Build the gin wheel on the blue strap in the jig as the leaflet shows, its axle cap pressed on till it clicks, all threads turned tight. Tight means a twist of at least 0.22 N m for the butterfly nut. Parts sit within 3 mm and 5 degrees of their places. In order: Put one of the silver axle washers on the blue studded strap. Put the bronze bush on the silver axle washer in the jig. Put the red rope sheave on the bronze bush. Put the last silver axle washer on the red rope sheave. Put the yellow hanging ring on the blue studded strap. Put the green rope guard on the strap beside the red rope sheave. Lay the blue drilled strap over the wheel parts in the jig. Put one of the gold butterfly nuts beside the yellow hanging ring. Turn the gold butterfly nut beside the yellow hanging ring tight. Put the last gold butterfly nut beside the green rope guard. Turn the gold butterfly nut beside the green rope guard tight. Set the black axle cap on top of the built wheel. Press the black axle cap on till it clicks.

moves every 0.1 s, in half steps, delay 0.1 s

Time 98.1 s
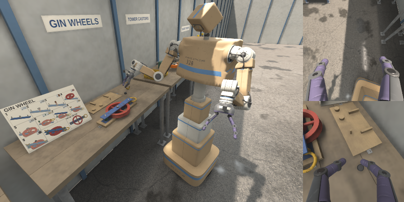C531 R425646576448580471450499586037t500473646i500526646e509621563 L579630386476584451411500545126t500575646i500426647e636624444

R506498626497510505500i500501500
R504502615497510505500
R504518602497510505500
R505538582499508504500
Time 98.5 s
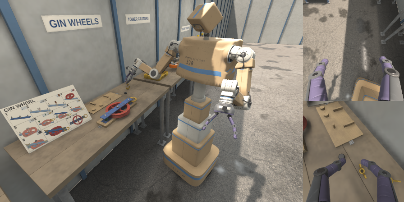C531 R425646601443577472456500590038t500473646i500527646e502617569 L579630387476584451411500545126t500575646i500426647e636624444

R504550549499504502500
R503552521
R503532503
hold
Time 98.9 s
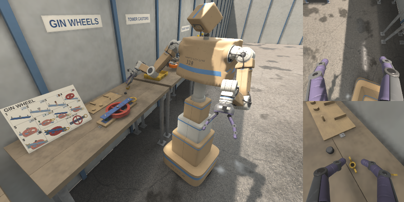C531 R425657610441576472458501591038t500473646i500527646e497613572 L578630387476584451411500545126t500575646i500426647e636624444

hold
hold
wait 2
R502498499
hold
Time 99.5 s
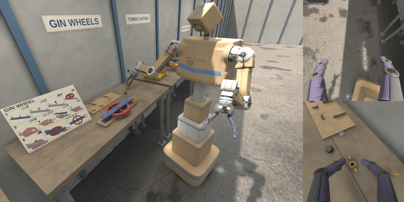C531 R426657610441576473458500591038t500473646i500527646e497613571 L579630387476584451411500545126t500575646i500426647e636624444

hold
R502496499
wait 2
R502512499
R501528496
R501538496
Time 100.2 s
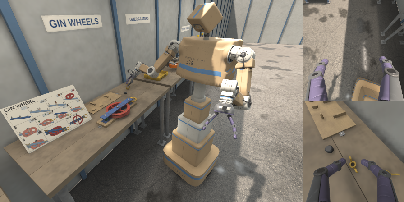C531 R426658610441576473458500591038t500473646i500527646e497613571 L579630386476584451411500545126t500575646i500426647e636624444

R502540499
R504538501
R504532501
R504518501
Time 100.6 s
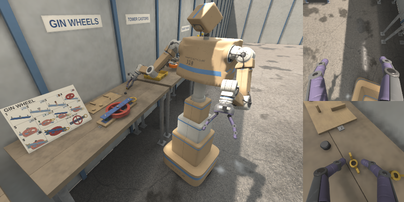C531 R425667609441576472458500591038t500473646i500527646e495612570 L579630386476584451411500545126t500575646i500426647e636624444

hold
R502498501
Rt500506500i500495500
hold
hold
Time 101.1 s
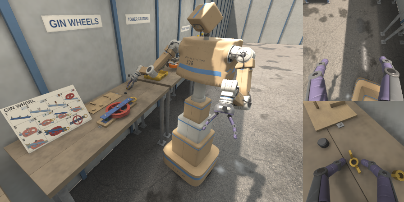C531 R425670609441576472458500591036t500473646i500526646e495612570 L579630386476584451411500545126t500575646i500426647e636624444

Rt500506499i500495500
Rt500506499i500495500
Rt500506500i500495500
Rt500504500i500495500
